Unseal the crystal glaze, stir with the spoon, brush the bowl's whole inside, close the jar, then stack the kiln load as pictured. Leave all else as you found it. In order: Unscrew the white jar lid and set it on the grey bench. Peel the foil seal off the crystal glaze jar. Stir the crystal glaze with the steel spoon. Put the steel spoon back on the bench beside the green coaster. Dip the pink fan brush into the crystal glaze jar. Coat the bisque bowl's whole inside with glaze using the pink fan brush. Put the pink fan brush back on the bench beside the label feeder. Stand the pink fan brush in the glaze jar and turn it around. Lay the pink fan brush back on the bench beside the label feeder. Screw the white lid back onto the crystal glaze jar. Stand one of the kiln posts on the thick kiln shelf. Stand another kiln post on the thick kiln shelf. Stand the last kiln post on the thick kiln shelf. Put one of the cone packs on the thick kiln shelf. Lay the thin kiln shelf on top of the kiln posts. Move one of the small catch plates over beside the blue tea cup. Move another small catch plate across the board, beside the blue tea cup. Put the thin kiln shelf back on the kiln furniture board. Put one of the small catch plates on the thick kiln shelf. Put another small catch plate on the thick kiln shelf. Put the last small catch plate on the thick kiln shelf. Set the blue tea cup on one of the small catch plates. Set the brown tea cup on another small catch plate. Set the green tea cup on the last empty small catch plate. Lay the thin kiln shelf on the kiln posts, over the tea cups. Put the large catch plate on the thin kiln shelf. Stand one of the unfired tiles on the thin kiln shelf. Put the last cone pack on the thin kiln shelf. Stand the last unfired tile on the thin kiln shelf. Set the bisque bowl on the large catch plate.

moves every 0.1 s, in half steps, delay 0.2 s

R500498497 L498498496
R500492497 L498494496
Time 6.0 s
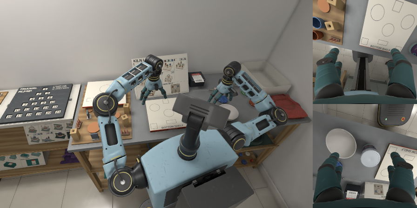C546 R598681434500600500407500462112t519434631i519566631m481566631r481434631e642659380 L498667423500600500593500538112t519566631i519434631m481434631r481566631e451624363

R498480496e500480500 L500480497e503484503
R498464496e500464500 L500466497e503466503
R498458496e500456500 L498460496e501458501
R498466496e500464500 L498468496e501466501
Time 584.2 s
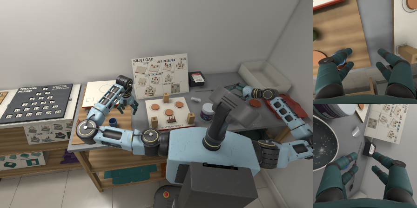C546 R625685457442550565467413537032t518476631i519524631m481525631r481476631e679674349 L454700425501600501599500489056t519536631i519464631m481464631r481536631e427661353

L413510471
hold
hold
L500500497
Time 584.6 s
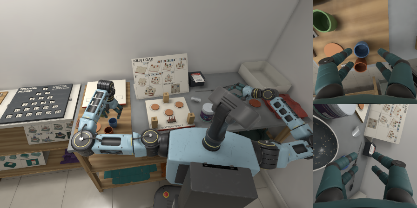C546 R625685456442550565467413537032t518476631i519524631m481525631r481476631e679674349 L434701419501600500599499489056t519536631i519464631m481464631r481536631e427662344

hold
hold
hold
hold
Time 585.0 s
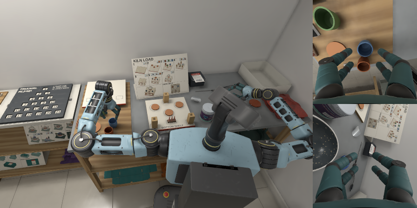C546 R625685457442550565467413537032t518476631i519524631m481525631r481476631e679674349 L434702419500600500599500489056t519536631i519464631m481464631r481536631e427662344

hold
hold
hold
hold
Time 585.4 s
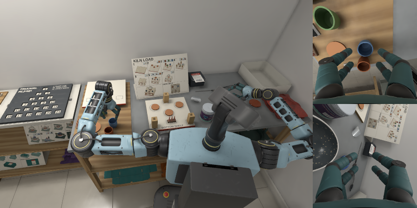C546 R625685457442550565467413537032t518476631i519524631m481525631r481476631e679674349 L433702419500600500599500489056t519536631i519464631m481464631r481536631e427662344

hold
hold
L501522499
L501546499
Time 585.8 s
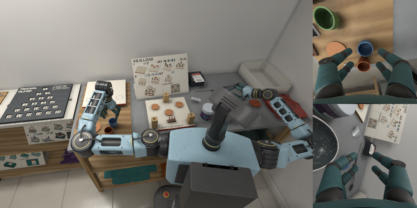C546 R625685457442550565467413537032t518476631i519524631m481525631r481476631e679674349 L433702419500600500599500489056t519536631i519464631m481464631r481536631e427662344

L501562499
L501564499
L501554499
L501542499
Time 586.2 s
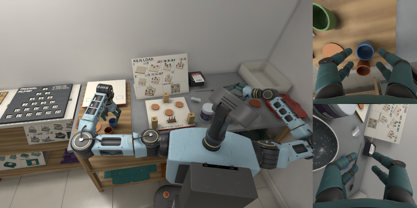C546 R625685457442550565467413537032t518476631i519524631m481525631r481476631e679674349 L434710419500600500599500489056t519536631i519464631m481464631r481536631e427662343

L501524499
hold
hold
L500498497
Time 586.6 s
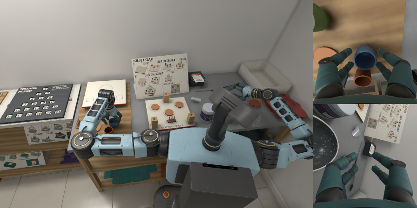C546 R625685457442550565467413537032t518476631i519524631m481525631r481476631e679674349 L434717419500600500599500489056t519536631i519464631m481464631r481536631e427661343

hold
hold
hold
L501498499
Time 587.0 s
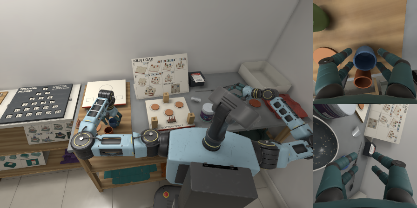C546 R625685457442550565467413537032t518476631i519524631m481525631r481476631e679674349 L434717419500600500599500489056t519536631i519464631m481464631r481536631e427661343

hold
hold
Lt500495500i500505500m500505500r500495500
hold
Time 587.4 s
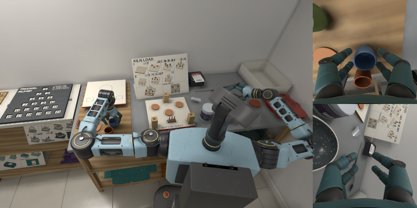C546 R625685457442550565467413537032t518476631i519524631m481525631r481476631e679674349 L434717419500600500599500489056t519536631i519464631m481464631r481536631e427661343

Lt500495500i500505500m500505500
Lt500495500i500505500m500505500r500495500
Lt500495500i500505500m500505500r500495500
Lt500495500i500505500m500505500
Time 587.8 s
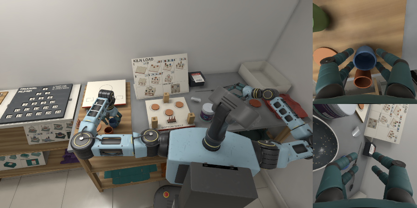C546 R625685457442550565467413537032t518476631i519524631m481525631r481476631e679674349 L434717419500600500599500489045t519530631i519469631m481469631r481531631e427661343

Lt500496500i500505500m500505500r500495500
Lt500496500i500505500m500505500r500495500
Lt500498500i500505500m500505500
Lt500499500i500503499m500503499r500498500
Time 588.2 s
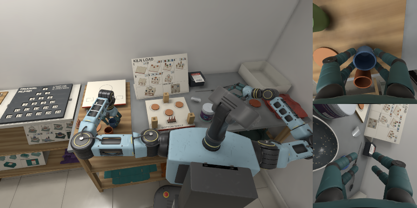C546 R625685457442550565467413537032t518476631i519524631m481525631r481476631e679674349 L434717419500600500599500489036t519526631i519473631m481474631r481527631e427661343

Lt500496499i500508498m500508498r500493498
Lt500492498i500513496m500513496r500487497
L501496499t500490497i500515495m500515495r500485495
L501486499i500514496m500514496r500486496
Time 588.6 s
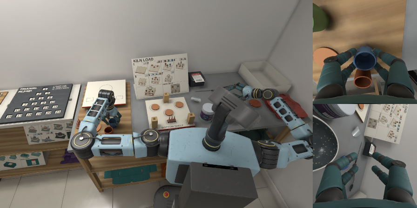C546 R625685457442550565467413537032t518476631i519524631m481525631r481476631e679674349 L434717419500600500599500489034t519525631i519475631m481475631r481525631e427661343

L501472499i500513496
L501454499
L500448497
L501462499
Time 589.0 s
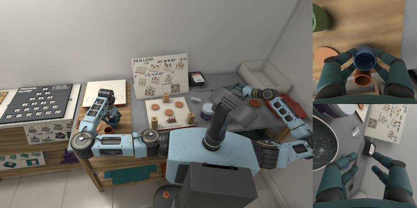C546 R625685457442550565467413537032t518476631i519524631m481525631r481476631e679674349 L434713419500600500599500489031t519524630i519477631m481476631r481524631e427661343

hold
L501496499
hold
hold
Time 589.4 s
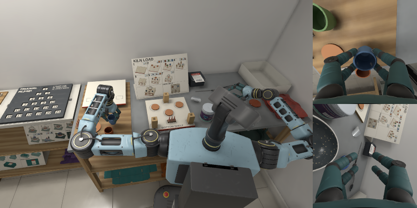C546 R625685457442550565467413537032t518476631i519524631m481525631r481476631e679674349 L434708419500600500599500489031t519524630i519477631m481476631r481524631e427661344

hold
hold
hold
hold
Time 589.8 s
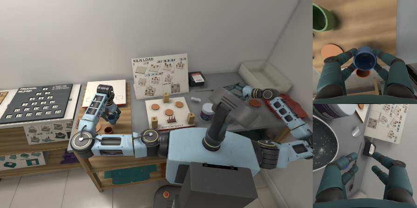C546 R625685457442550565467413537032t518476631i519524631m481525631r481476631e679674349 L434708419500600500599500489031t519524630i519477631m481476631r481524631e427661344

L539482513500508500500
L577468531500516500500
L606464544500524500500
L614470546500528500500
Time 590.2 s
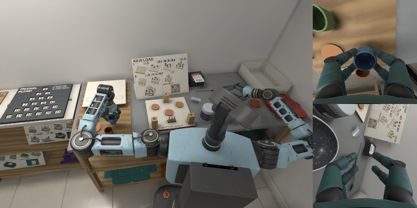C546 R625685456442550565467413537032t518476631i519524631m481525631r481476631e679674349 L437707421500600500599500487031t519524630i519477631m481476631r481524631e427661347

L617478546500532500500
L616484547501534499500
L616488547501534499500e526496593
L616492547501534499500e534492597
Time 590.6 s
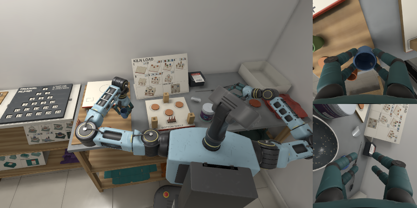C546 R625685457442550565467413537032t518476631i519524631m481525631r481476631e679674349 L461701431499600500594501466031t519524630i519477631m481476631r481524631e428661363

L617494546501534499500e544490598
L617496546500534497500e551494599
L617496549501534499500e558492595
L617498549501534499500
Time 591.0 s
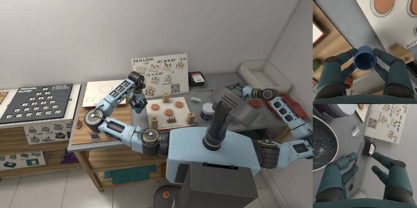C546 R625685457442550565467413537032t518476631i519524631m481525631r481476631e679673349 L479700439499600500586500449031t519524630i519477631m481476631r481524631e435660381

L616500547501534499500
L616502547501534499500
L616504547501534499500
L616506547501534499500
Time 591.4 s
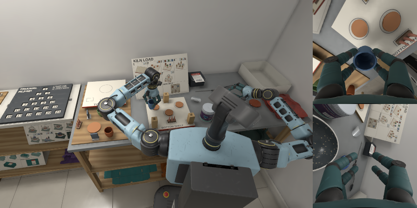C546 R626685457442550565467413537032t518476631i519524631m481525631r481476631e679674349 L501700448500600499573500432031t519524630i519477631m481476631r481524631e448659398

L616508547501534499500
L616512547503534500500
L615516549504534498500
L612522546503532497500
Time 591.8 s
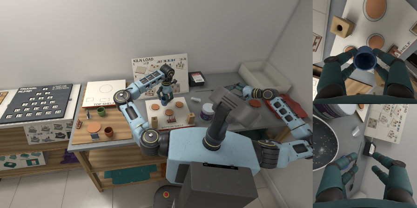C546 R626685457442550565467413537032t518476631i519524631m481525631r481476631e679674349 L522702457499600498557499418031t519524630i519477631m481476631r481524631e467659410

L594534539503524497500
L572546530503514500500
L542548519
L516540509
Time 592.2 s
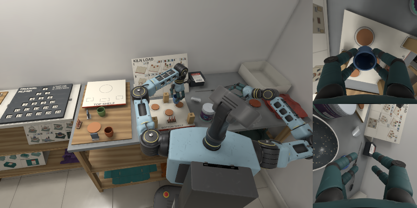C546 R626685457442550565467413537032t518476631i519524631m481525631r481476631e679674349 L543708466499600499541499409031t519524630i519477631m481476631r481524631e486660416

L500524503
hold
hold
L496498499501500499500
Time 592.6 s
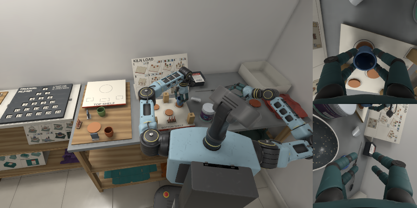C546 R626685457442550565467413537032t518476631i519524631m481525631r481476631e679674349 L546713467499600499540500409031t519524630i519477631m481476631r481524631e488662416

hold
hold
hold
hold
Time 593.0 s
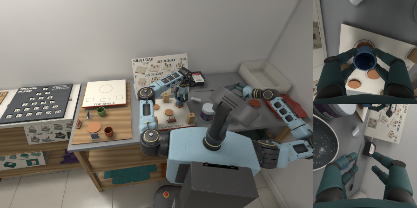C546 R626685457442550565467413537032t518476631i519524631m481525631r481476631e679674349 L545713467500600500540500409031t519524630i519477631m481476631r481524631e488662416

hold
L494500497
hold
hold
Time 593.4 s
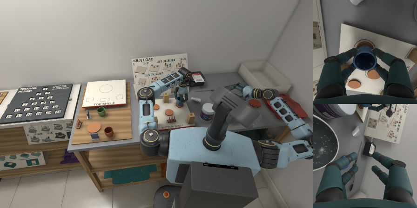C546 R626685457442550565467413537032t518476631i519524631m481525631r481476631e679674349 L545713467500600500540500409031t519524630i519477631m481476631r481524631e488662416

hold
hold
Lt500495499i501507498m501507498r501493498
Lt500499500i500501500m500501500r500499500
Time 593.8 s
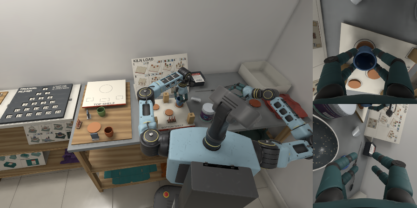C546 R626685457442550565467413537032t518476631i519524631m481525631r481476631e679674349 L545713467500600500540500409031t519524630i519477631m481476631r481524631e487662416

Lt500502500i500498500m500498500r500502500
Lt500504500i500496500m500496500r500504500
Lt500510500i500490500m500490500r500509500
Lt500510500i500489500m500489500r500511500
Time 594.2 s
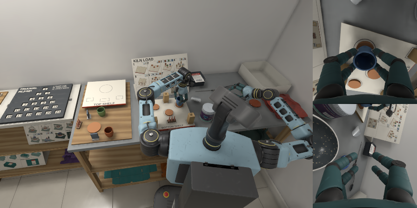C546 R626685457442550565467413537032t518476631i519524631m481525631r481476631e679674349 L545713467500600500540500409036t519526630i519474631m481474631r481526631e487662416

Lt500507500i500492500m500493500r500508500
Li500497500r500504500
L499492499
L499480499
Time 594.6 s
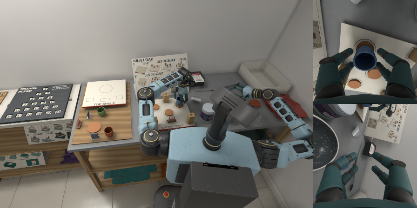C546 R626685457442550565467413537032t518476631i519524631m481525631r481476631e679674349 L545713467500600500540500409054t519535631i519465631m481465631r481535631e487662416

L499464499
L497448497
L497448497
L497464497
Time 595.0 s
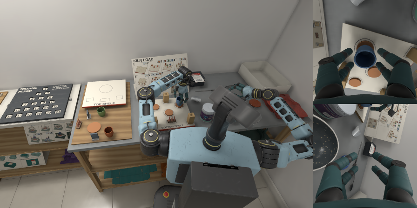C546 R626685457442550565467413537032t518476631i519524631m481525631r481476631e679674349 L545709467500600500540500409054t519535631i519465631m481465631r481535631e488660416

hold
hold
hold
hold
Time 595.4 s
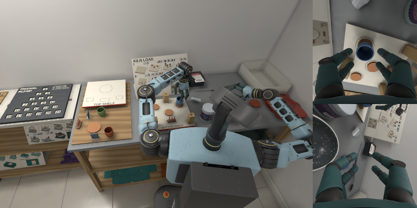C546 R626685457442550565467413537032t518476631i519524631m481525631r481476631e679674349 L545703467500600500540500409054t519535631i519465631m481465631r481535631e488658416

hold
hold
hold
L455490473500496500500i500499500m500499500r500501500
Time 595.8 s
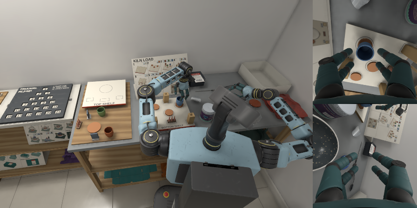C546 R626685457442550565467413537032t518476631i519524631m481525631r481476631e679674349 L545703467500600500540500409054t519535631i519465631m481465631r481535631e488658416

L412480448500492500500
L377478430500488500500
L368482425499484499500
L368488425497482500500
